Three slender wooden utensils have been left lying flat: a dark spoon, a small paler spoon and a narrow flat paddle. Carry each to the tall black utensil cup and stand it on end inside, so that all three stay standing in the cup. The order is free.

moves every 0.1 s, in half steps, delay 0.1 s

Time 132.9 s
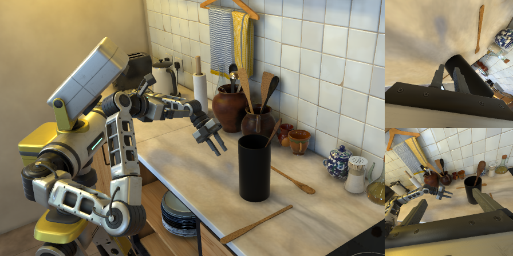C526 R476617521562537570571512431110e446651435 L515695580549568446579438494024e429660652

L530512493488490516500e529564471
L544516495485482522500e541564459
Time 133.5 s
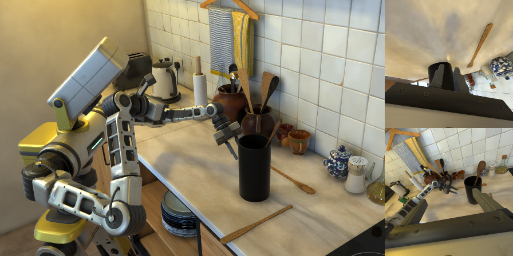C526 R476617521562537570571512431110e446651435 L535701579541572445591468525024e445678638

L598514511489462532500
L594512515491462528500
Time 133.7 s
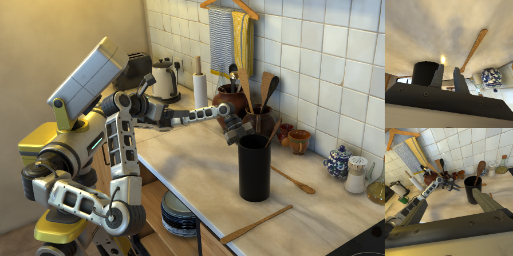C526 R476617521562537570571512431110e446651435 L545702579539575447590481539024e454680630

L586510516493464524500
L570506514496470518500
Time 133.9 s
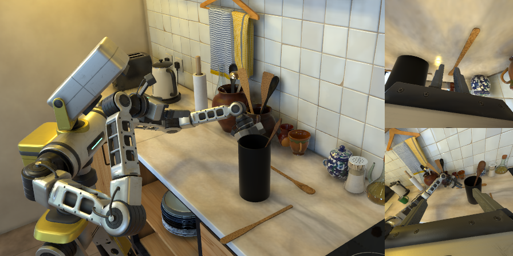C526 R476617521562537570571512431110e446651435 L555704580538577449585492552024e463677621

L550504511498478512500
L530504509498486504500
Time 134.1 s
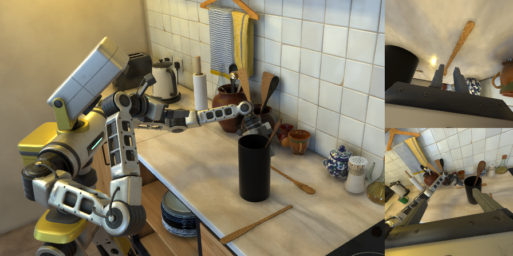C526 R476617521562537570571512431110e446651435 L562704581537579451580499560024e470673614

L512502506500494500500
hold
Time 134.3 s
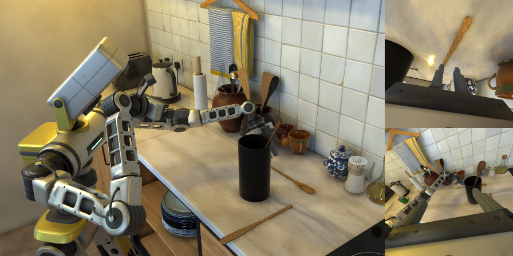C526 R476617521562537570571512431110e446651435 L565705582538579452578500563024e472671611

hold
hold
hold
